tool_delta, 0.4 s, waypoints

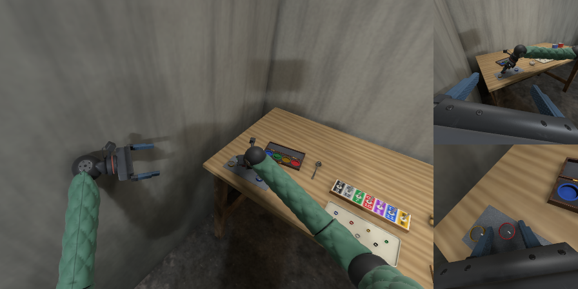R 142 738 734, -8 77 63, 99 0 12, 53. L -235 529 538, 90 19 39, 33 29 -90, 110. Camera 765, 0 65 76, 100 0 0

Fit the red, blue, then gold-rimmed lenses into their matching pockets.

R500500500500500500471 L500500500500500500500
